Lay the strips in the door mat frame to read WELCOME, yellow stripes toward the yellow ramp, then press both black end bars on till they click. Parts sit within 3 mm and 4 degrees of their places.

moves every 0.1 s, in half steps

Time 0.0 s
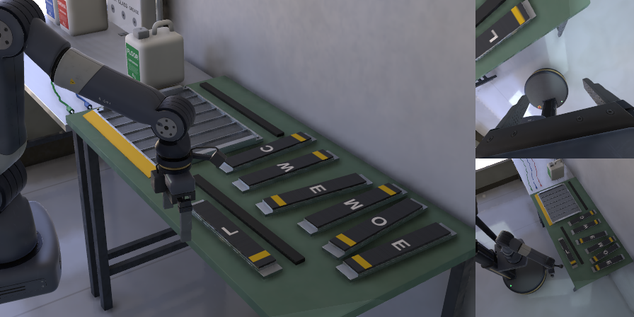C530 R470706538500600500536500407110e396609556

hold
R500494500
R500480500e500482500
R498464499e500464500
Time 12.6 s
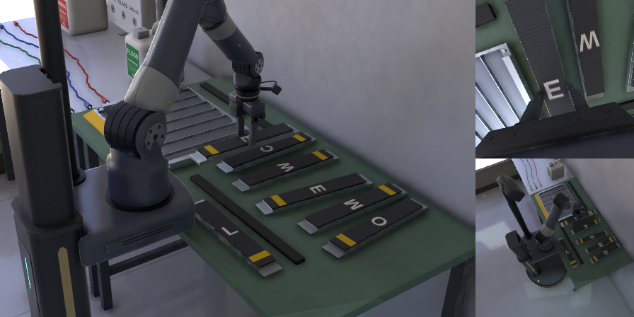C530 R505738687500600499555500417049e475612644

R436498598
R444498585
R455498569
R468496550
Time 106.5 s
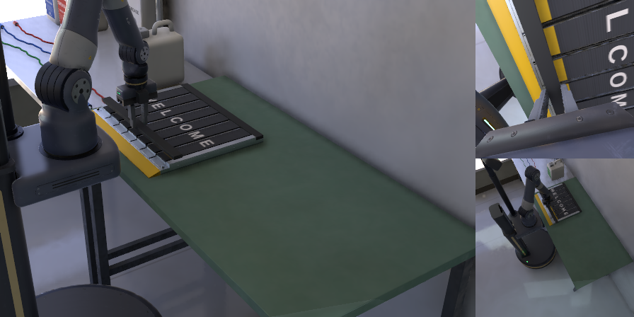C530 R425743716500600499582500557027e413604692

R464500544501502501500
R482500522
R495500507
hold
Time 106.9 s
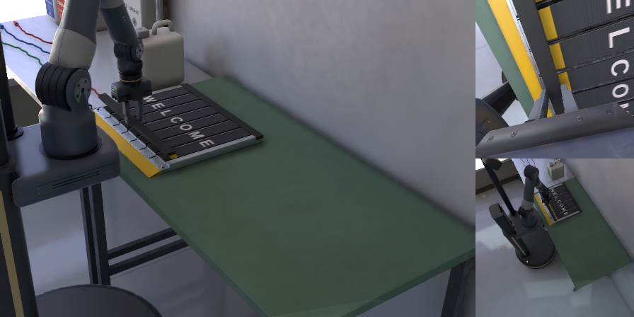C530 R422743721500600500583500556027e410605695

hold
hold
hold
R503498497
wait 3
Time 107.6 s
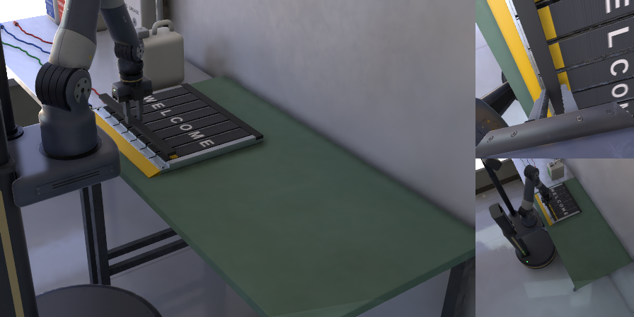C530 R422743721500600500583500556027e410605695

R484510485
R470522476
R474530481
R486530491
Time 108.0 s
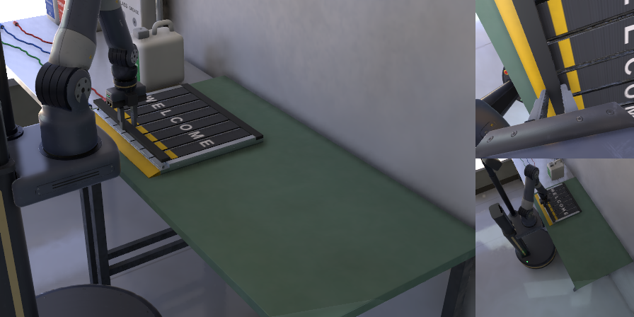C530 R418747717500600500583500556027e410607699

R495520494
R500508497
R501506499
R500508500
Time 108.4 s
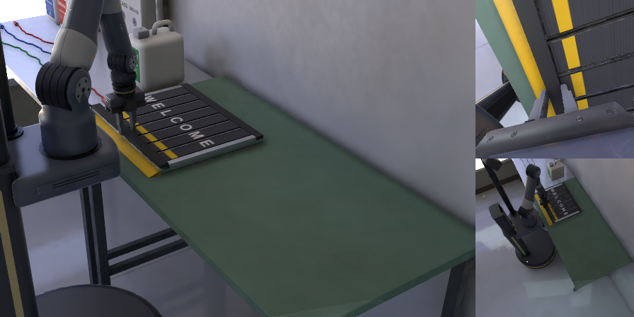C530 R417751717500600500583500556027e411609703

hold
R501502499
hold
hold
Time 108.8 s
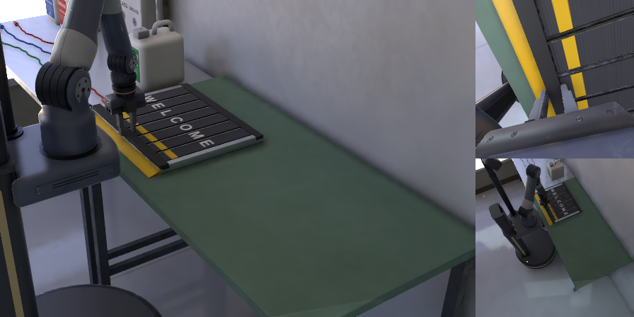C530 R417751717500600500583500556027e411609703

R501504499500500500510
R501504499500500500507
hold
hold
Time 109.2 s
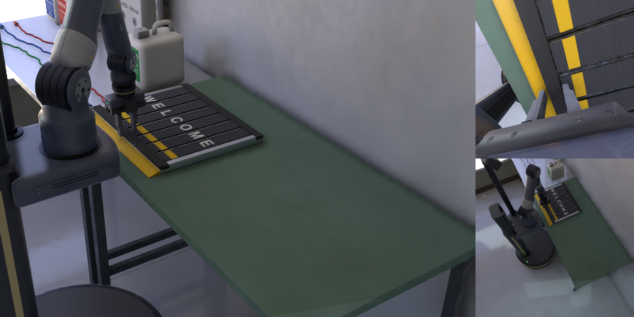C530 R417751717500600500583500556033e411609703

R501498499
R502490496
R503488494
R502492496
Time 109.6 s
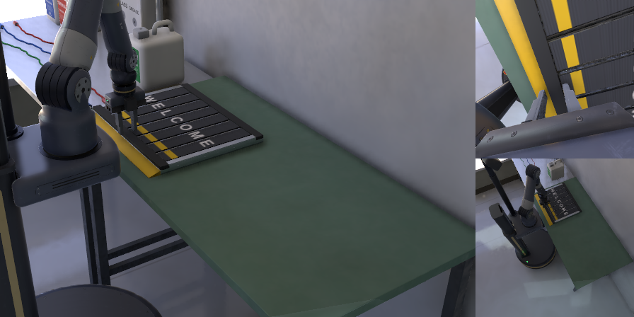C530 R418750717500600500583500556034e411608701

hold
hold
R501498499500500500473
hold
hold
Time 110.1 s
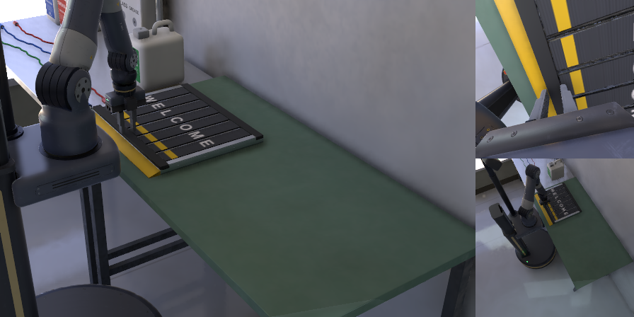C530 R418749717500600500583500556025e411608701

R499500499
hold
hold
hold
R501506499
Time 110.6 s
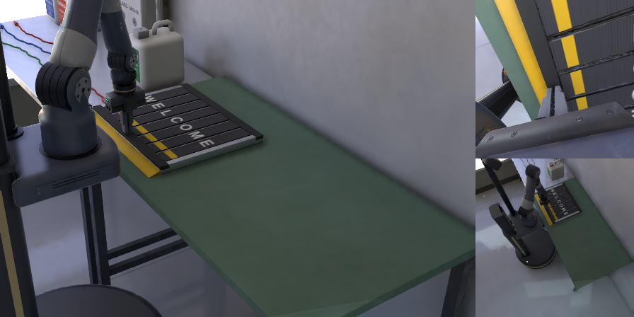C530 R418749717500600500583500556004e411608701

R501510499
R500510500
R499508499
R500508497
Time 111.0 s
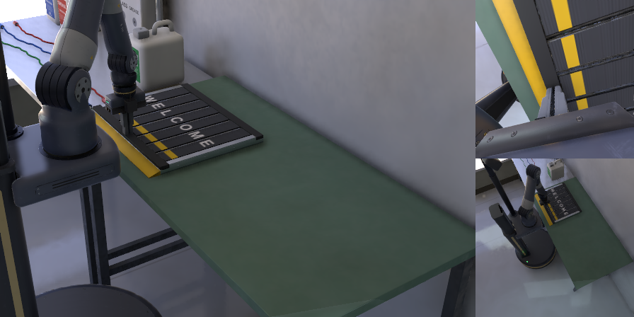C530 R418751717500600500583500556004e411609703

hold
hold
R500514497
R500520497
R500524497
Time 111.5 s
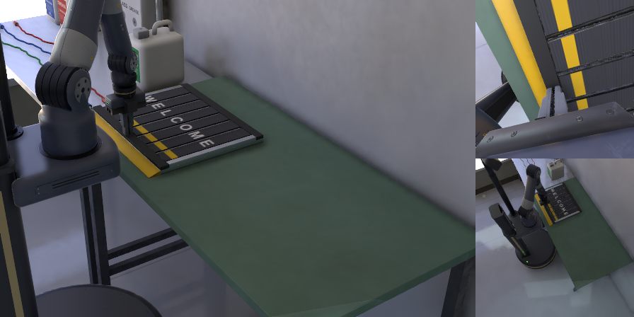C530 R418751717500600500583500556004e412609703

R500528497
hold
hold
R500506497
R500478497
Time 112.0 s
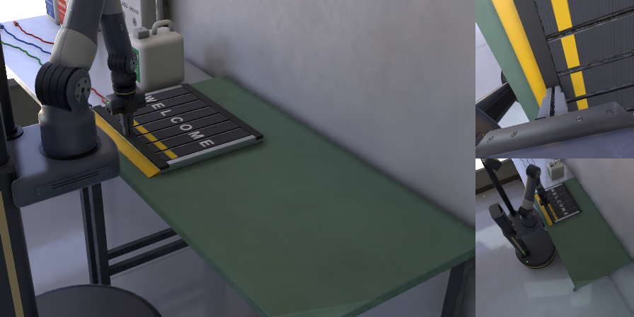C530 R418751717500600500583500556004e411609703

R500438497
R500406497500500500540
R500394497500500500540
R500394497500500500540
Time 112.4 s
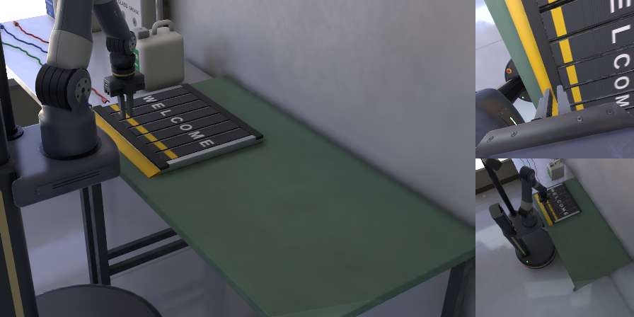C530 R418734717500600500583500556016e403599684

R499396499500500500540
R499404499500500500540
R501422499500500500540
R501446499500500500540
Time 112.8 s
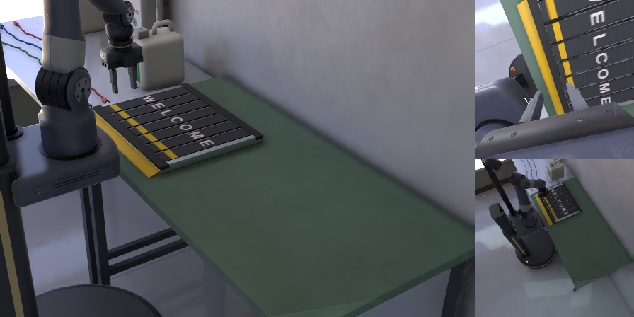C530 R417714717500600500583500556052e394594664

R501472499499500501540
R500490497499500501540
R500500500500500500539
hold
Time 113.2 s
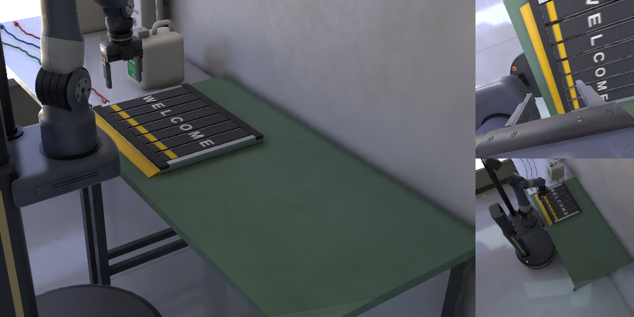C530 R418710717500600500583500556088e392593661

hold
hold
hold
hold
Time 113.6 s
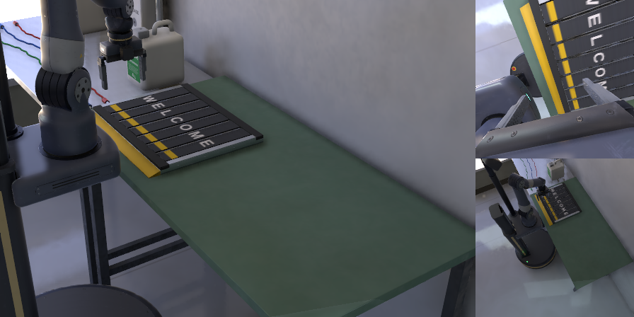C530 R417710717500600500583500556109e392593661

hold
hold
hold
hold
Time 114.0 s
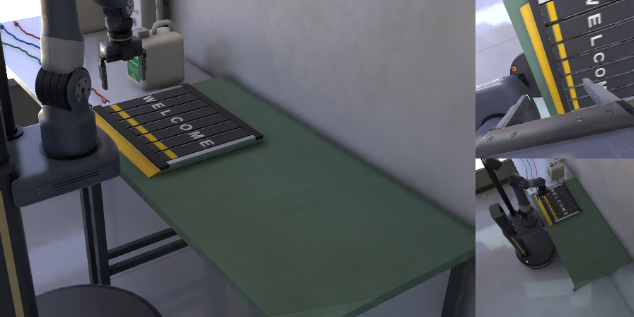C530 R417710717500600500583500556109e392593661

hold
hold
hold
hold
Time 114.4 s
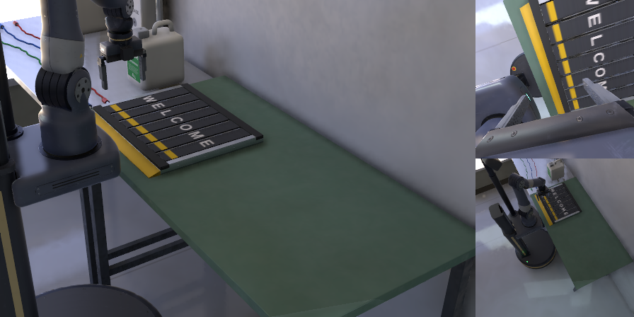C530 R417710717500600500583500556109e392593661

done
